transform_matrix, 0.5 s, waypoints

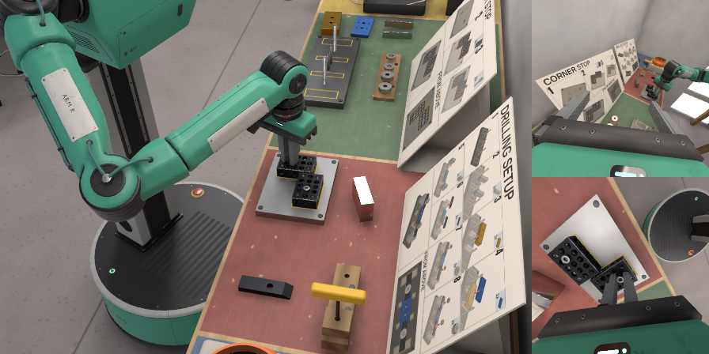R 523 -45 54, 0 2 -100, -100 3 0, 12. L 467 435 331, 66 -68 -33, -71 -70 2, 110. Base. Camera 1074 -786 886, -46 55 -69, 80 59 -7
right matrix: -0.030 -1.000 0.001 0.523 -0.999 0.030 0.018 -0.045 -0.018 0.000 -1.000 0.054; gripper: 0.012
left matrix: 0.249 -0.713 0.655 0.467 -0.220 -0.700 -0.679 0.435 0.943 0.025 -0.332 0.331; gripper: 0.110
base: 0.000 0.000 0.000

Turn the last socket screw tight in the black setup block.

right matrix: 0.086 -0.996 0.001 0.524 -0.996 -0.086 0.011 -0.046 -0.011 -0.002 -1.000 0.055; gripper: 0.027
left matrix: 0.248 -0.713 0.655 0.468 -0.221 -0.700 -0.678 0.434 0.943 0.023 -0.332 0.332
